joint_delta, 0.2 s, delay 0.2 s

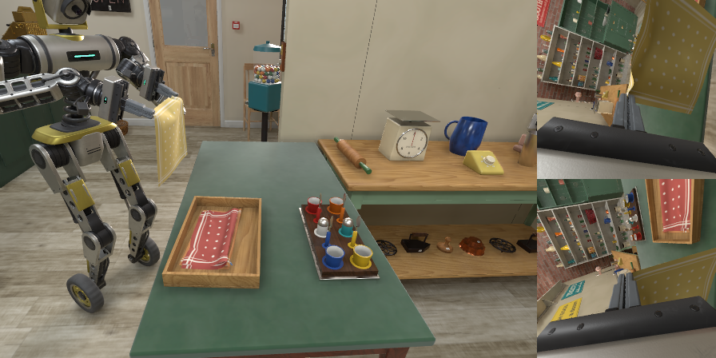R joints 61 56 -63 123 29 -46 -38, 535 -127 314, 83 43 -35, -31 -15 -94, 1. L joints 34 16 -55 140 -25 -107 -34, 425 85 313, 94 6 -32, -31 -15 -94, 2. Torso joints 429. Base. Camera 1185 -695 543, -38 80 -46, 89 45 4

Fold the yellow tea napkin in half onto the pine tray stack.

R500500500498501502499499 L500500500500499500500498 B500500500
